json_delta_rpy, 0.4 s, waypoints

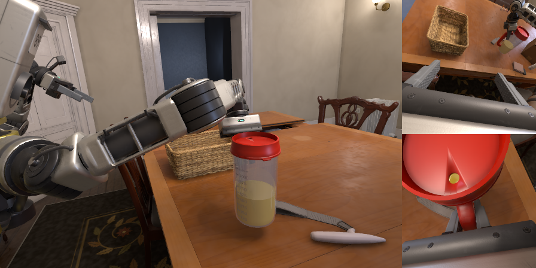R 378 -499 268, -40 -28 -87, -58 82 0, 21. L 353 77 446, 42 -72 -56, -80 -58 15, 110. Camera -187 -661 506, 86 44 -26, 44 -89 -7

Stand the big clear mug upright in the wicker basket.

{"right": {"position": {"x": 0.0, "y": 0.0, "z": 20.0}, "rotation": {"roll": -0.3, "pitch": 0.7, "yaw": 0.5}, "grip": 0.00}, "left": {"position": {"x": -0.4, "y": 0.6, "z": -0.2}}}
